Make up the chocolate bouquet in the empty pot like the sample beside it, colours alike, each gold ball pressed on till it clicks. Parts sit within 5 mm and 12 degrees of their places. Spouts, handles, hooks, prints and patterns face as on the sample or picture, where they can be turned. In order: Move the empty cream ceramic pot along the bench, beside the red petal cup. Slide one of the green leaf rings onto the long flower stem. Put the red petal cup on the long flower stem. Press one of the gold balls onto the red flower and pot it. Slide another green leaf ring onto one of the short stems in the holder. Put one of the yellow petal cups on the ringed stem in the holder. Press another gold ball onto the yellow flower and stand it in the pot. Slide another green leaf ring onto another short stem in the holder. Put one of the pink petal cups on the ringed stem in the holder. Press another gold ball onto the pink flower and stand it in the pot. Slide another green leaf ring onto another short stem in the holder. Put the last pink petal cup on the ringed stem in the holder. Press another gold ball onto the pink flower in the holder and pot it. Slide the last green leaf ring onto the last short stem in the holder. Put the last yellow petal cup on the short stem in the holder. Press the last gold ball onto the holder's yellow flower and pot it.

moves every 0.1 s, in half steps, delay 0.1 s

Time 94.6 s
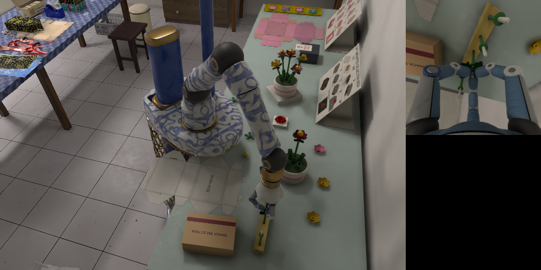C544 R540737397499600491591497459010t500486632i511506632m490505633e509617451

R500504500t500499500i501500500m499500500
Rt500498500i501501500m499501500
Rt500497500i502501500m498502500
Rt500497500i504502500m495503500
Rm495503500
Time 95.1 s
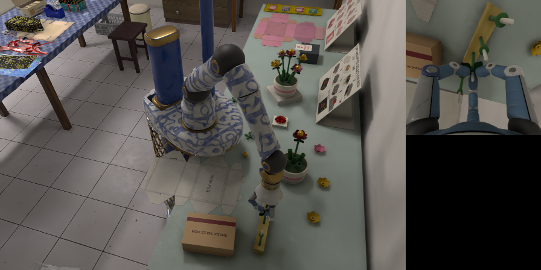C544 R540740397499600491591497459012t500484632i512507632m489506633e510618450

Rt500499501
R500496500i501501501
R500484500
R502468501t500498500i503502500m498501500
R513454506500506500500t500492500i508504500m493504500
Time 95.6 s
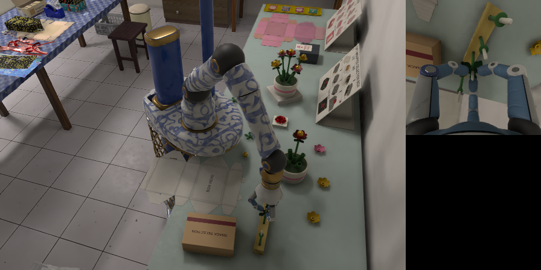C544 R540739397499600491591497459020t500482633i515509632m484509633e509617451

R530450511501514498500t500487501i512507500m489507500
R553466524503524499500t500489501m490506500
R571484532503532499500
R581504538503536499500t500498499
R581516540503538499500
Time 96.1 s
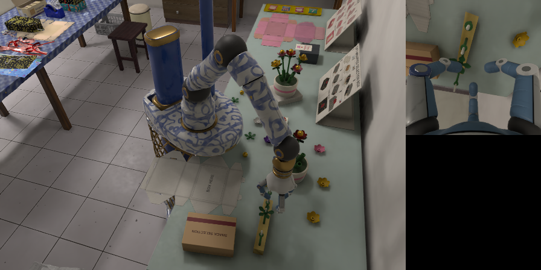C544 R550729402499600492583497444046t500469634i527515633m473516633e513615457

R578522541501538498500
R576526545502538496500
R576528547502538496500
R575528549503538497500
R571526551503536497500
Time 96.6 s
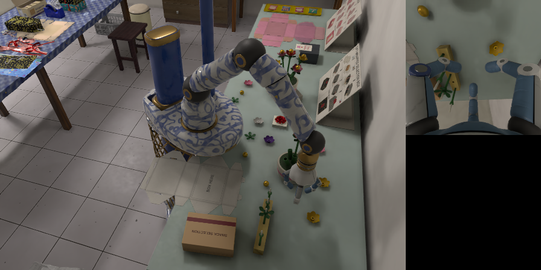C544 R572735413498600494558497419048t500468632i528516633m472516633e528621461

R570526553501536498500
R568530554501538498500
R566534558502538496500
R564536559502538496500
R565538562502536496500
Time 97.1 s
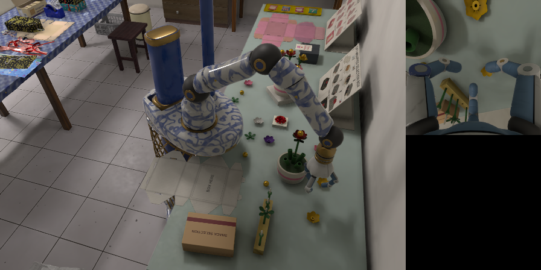C544 R591743427498600497527498404048t500468632i528516633m472516633e541629467

R562542563502536496500
R556542560503534497500
R542532547503526499500
R528522530501518498500
R513510515
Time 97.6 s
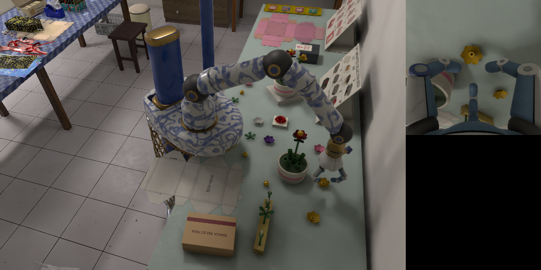C544 R607753442499600499496499400048t500468632i528516633m472516633e553640475

hold
hold
hold
R501514498
R501528498
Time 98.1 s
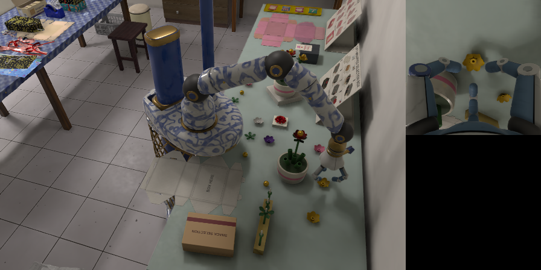C544 R609755444500600499492499400048t500468632i528516633m472516633e554641476

R501534498
R500534500501500498500
R500532500
R498526499
R498514499
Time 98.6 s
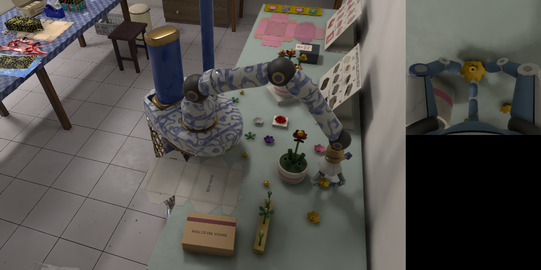C544 R609764444500600500492500400048t500468632i528516633m472516633e556646475

hold
hold
Rt500502500i497499500m503499500
Rt500504500i496497500m504497500
Ri496497500m504497500
Ri496497500m504497500
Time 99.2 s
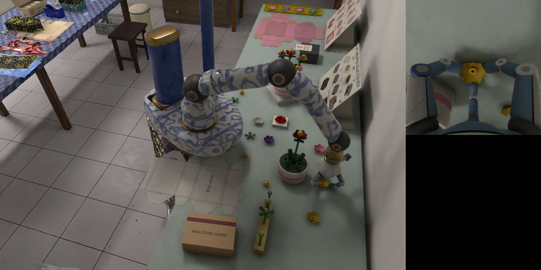C544 R609765444500600500492500400042t500471632i525514633m475514633e556647475

Rt500506500i495498500m504498500
Ri495498500m505498500
R500500500t500501499i498499499m502499499
Rt500502498i496497497m504497497
R500500500
R500486500m504498498
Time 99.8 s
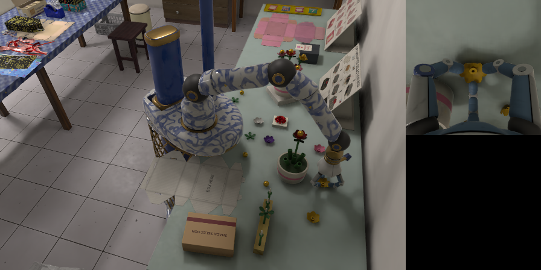C544 R609765444500600500492500400037t500473633i522513633m477513633e556647475

R497468497
R483450484
R468442468500498500500
R452440450500496500500
R442442439499494502500
